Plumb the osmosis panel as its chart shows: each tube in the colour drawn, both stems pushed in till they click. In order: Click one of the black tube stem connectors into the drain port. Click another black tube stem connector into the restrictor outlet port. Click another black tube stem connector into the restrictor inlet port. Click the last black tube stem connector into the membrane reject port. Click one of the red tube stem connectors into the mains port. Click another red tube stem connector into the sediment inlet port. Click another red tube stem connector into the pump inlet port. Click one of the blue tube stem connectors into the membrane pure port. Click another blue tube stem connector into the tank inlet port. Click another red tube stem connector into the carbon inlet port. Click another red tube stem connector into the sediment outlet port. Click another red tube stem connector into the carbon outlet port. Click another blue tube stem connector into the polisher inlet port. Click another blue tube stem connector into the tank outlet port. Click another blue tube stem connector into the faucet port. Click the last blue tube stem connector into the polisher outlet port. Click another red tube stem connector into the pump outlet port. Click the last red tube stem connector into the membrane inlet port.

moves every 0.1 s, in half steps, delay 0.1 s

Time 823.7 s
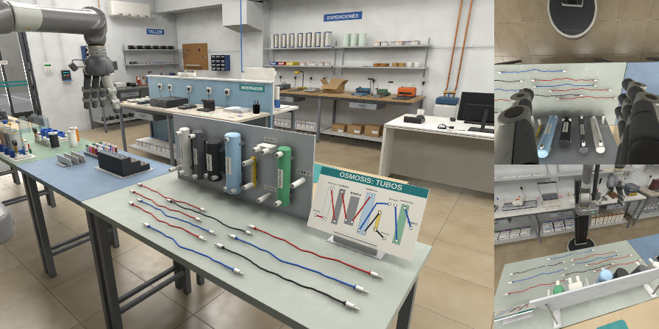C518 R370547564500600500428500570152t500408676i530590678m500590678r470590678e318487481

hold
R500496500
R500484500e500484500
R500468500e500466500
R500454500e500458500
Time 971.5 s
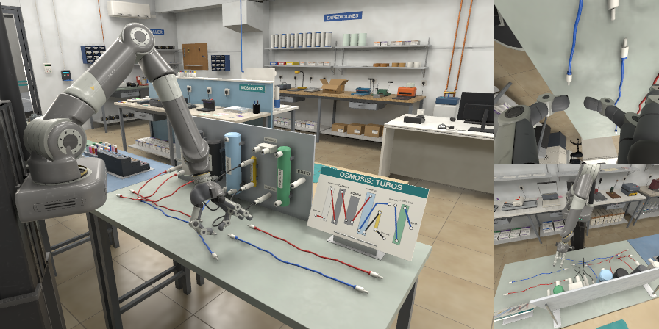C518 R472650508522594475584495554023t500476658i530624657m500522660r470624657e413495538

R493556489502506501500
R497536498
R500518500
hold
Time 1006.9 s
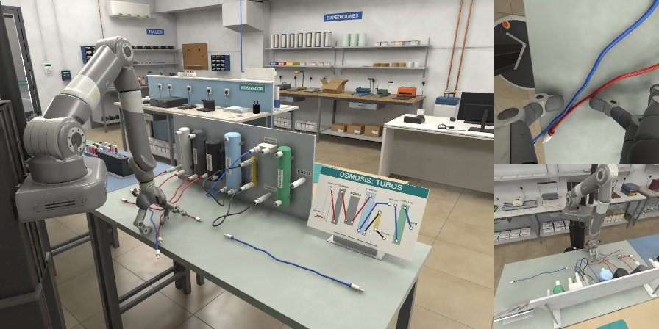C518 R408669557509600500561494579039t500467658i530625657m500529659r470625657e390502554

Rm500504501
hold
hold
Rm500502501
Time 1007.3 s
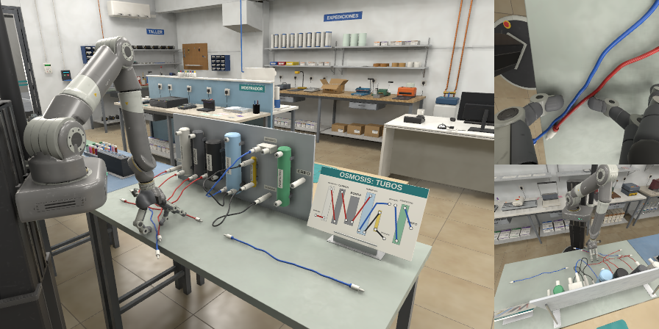C518 R408669557509600500561495579040t500467658i530625657m500529659r470625657e390502554

Rt500502501m500499501
R502488497t500506500m500495500
R504468493m500495500
R510456480498512496500t500505500m500495500
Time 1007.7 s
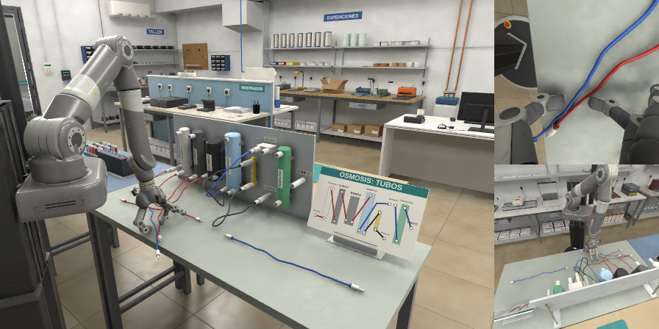C518 R408667556509600500561495579035t500470658i530625657m500528660r470625657e390501553

R516454461492530490500t500503500m500495500
R520468451487542487500t500502500
R521486449482548487500t500503500m500497500
R524500447482550487500t500499500m500499500
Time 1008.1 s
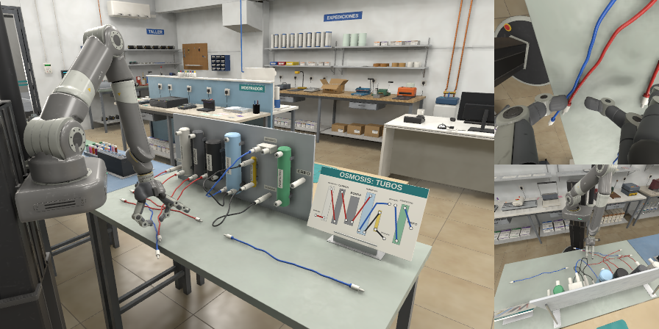C518 R411659547515598490578495562026t500473658i530625657m500523660r470625657e384494549

R527506446481548489500t500503498i500497503m500493497r500497502
R522508455484538493500t500500499i500500501m500499500r500500499
R516510465487526495500t500504498i500497503m500494497r500498502
R510506480493514496500t500501501i500501499m500503502r500502498
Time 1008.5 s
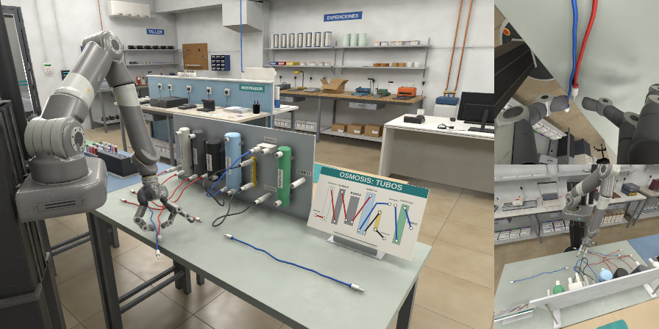C518 R417660536515595473594495534021t500475657i530624658m500519659r470623658e381499553

R502502492t500501501m500503501
hold
hold
R498514503500496500500
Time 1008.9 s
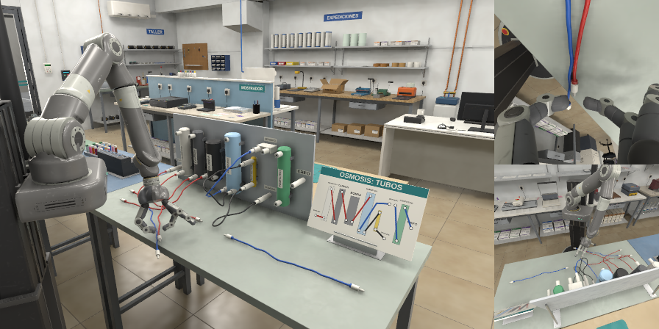C518 R417661535515594470595494531022t500476658i530623659m500521660r470624657e380500554

R496528507502492501500
R496530507
R501524505500498500500
R508514502500496500500
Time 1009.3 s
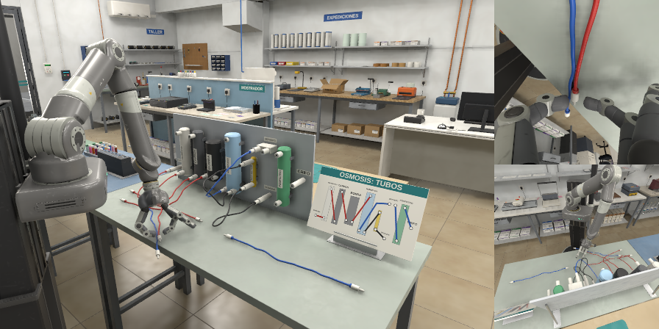C518 R417666536516594471594495534023t500476658i530623659m500522660r470624657e381505557

R514504504500490500500
R519500507500486500500
R521500508500484500500
R519500507500486500500
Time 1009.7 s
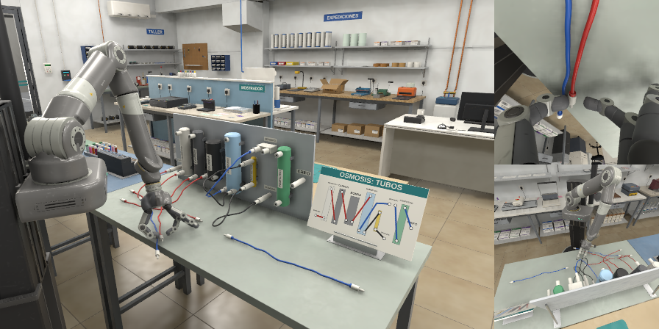C518 R420667537518594472591495542023t500476658i530623659m500522660r470624657e381507558

R513500505500492500500
R502504501500500500500
R493508496500506500500
R493510496
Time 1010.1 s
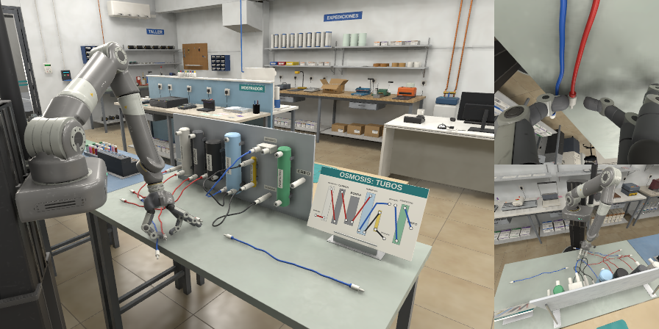C518 R422668538519594473589495545023t500476658i530623659m500522660r470624657e382507559

R497510498
R500508500
hold
hold
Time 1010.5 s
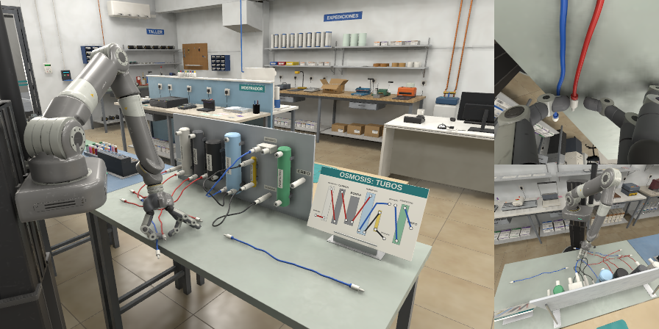C518 R421669537518594473590495544022t500477657i530623658m500522660r470624657e383509559

Rt500504501m500495500
hold
Rt500500501
Rt500498501m500495500
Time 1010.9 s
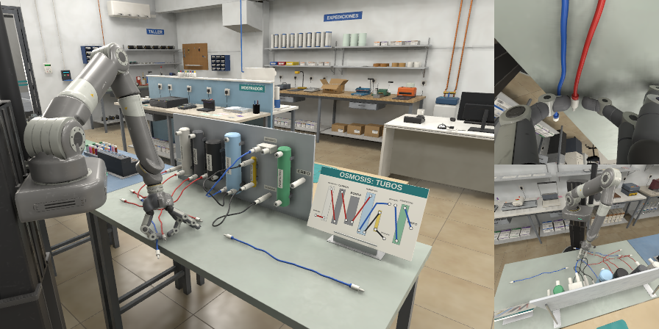C518 R421669537518594472590496544016t500478657i530624658m500518660r470624657e383509559

Rm500495500
R502506501m500495500
Rt500499501m500495500
Rm500495500
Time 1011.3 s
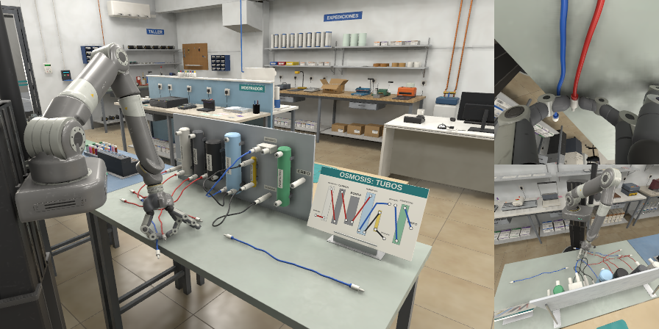C518 R421669537518594473590496544012t500477657i530624658m500513660r470624657e383509559

Rt500500501m500499500
Rt500506499i500499500m500492496r500499502
Rt500511496i500496503m500484490r500496504
Rt500515494i500492506m500479486r500493506
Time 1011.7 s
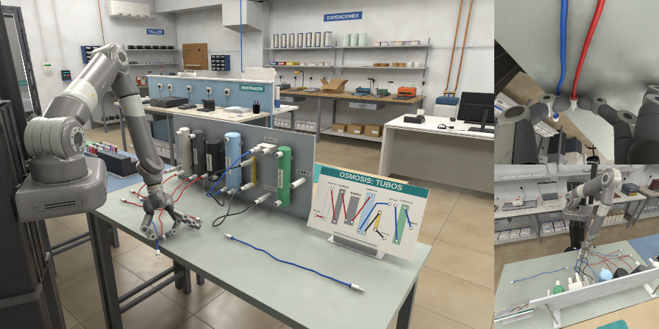C518 R421669537518594473590496544008t500478657i530623659m500510660r470624657e383509559

Rt500515493i500490508m500479486r500493506
Rt500516493i500490508r500492506
Ri500490507r500492506
Ri500491507m500478486r500492506
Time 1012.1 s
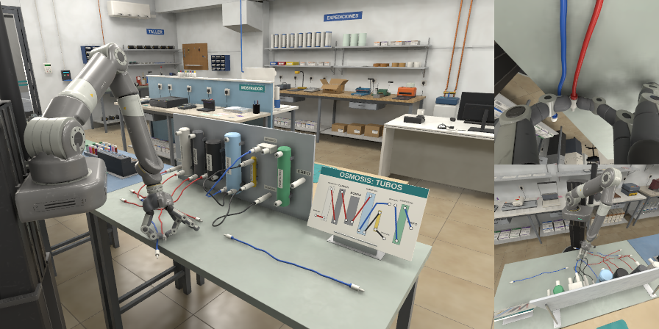C518 R421669538519594474590494544007t500479657i530618663m500509660r470615665e382508559

Rt500516492i500491507r500492505
R501498498r500492505
R504482500497500501500m500477485r500492505
R516468500500500496500i500493505r500492504
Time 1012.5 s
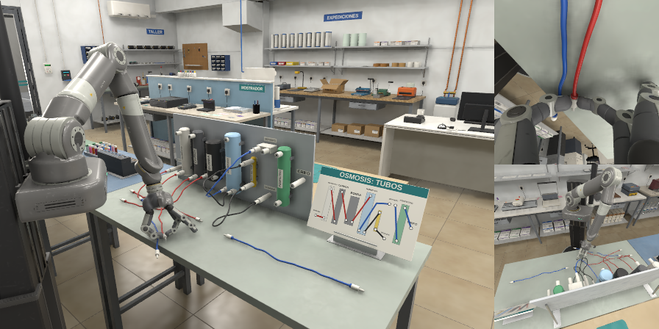C518 R422668538520594474590493544006t500480658i530613667m500510661r470606671e381508559

R533462499504500489500t500514493m500478486r500494503
R545478499506500485500t500511495i500497502m500483490r500495502
R550506502506500485500t500508496m500488493r500494503
R540524503504500489500t500510495i500499500m500485491r500495502
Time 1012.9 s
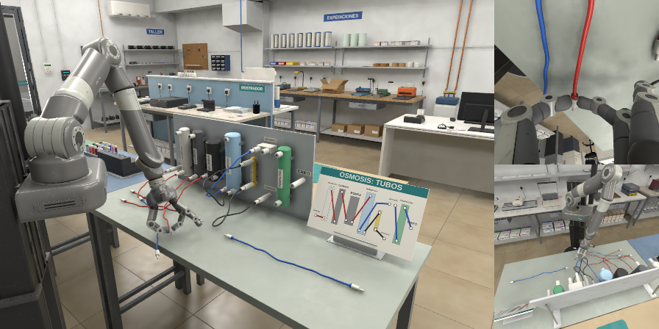C518 R430662538528593478589484543006t500480658i530608671m500510661r470598675e377504557

R521528503504500493500t500511494m500483490
R507522500502498497500t500512493m500481488
Rt500512494i500496502m500482489
Rt500508496i500493504m500488493r500499500
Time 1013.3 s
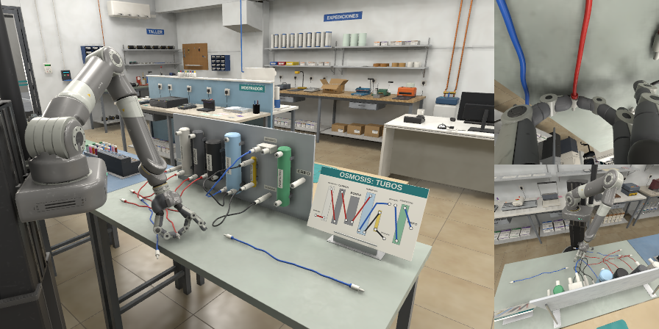C518 R434668538532593479588479544006t500480658i530606671m500510661r470594677e377511561

Ri500493504
Rr500501500
Rt500504498i500499500m500493497r500501500
Rt500501500i500503498m500499500
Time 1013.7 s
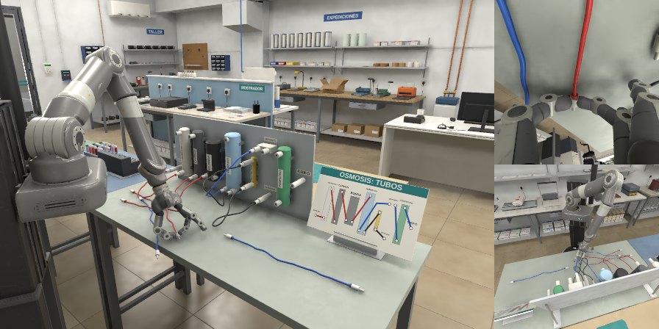C518 R434668538532592480588479544007t500480658i530599675m500510661r470594677e377512561

Rt500498500m500501500r500499500
Rt500497499m500502499
Rt500496499m500503499
Rt500493499i500507496m500511499r500509496
